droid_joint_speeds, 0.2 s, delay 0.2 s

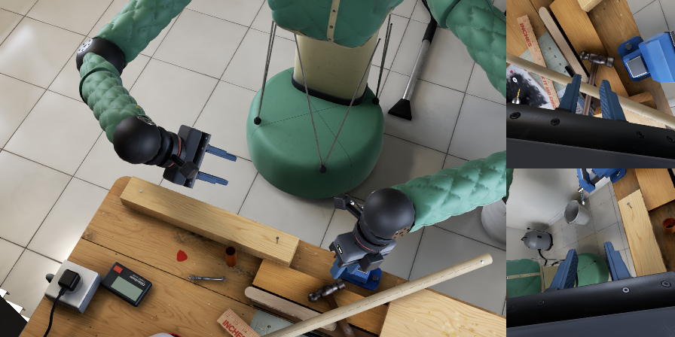R joints 72 24 -49 86 -67 97 -12, 795 16 219, -38 65 -66, 87 -1 -50, 41. L joints 86 51 -72 93 -91 88 -94, 878 306 145, 20 -20 -96, -67 68 -28, 29. Torso joints 497. Camera 1375 327 1300, -48 -21 -85, -39 92 -1

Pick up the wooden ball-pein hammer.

[0.00, 0.00, 0.00, 0.00, 0.00, 0.00, 0.00, 0.63, 0.13, -0.22, -0.28, -0.09, -0.44, 0.31, 0.16, 0.74, 0.000]
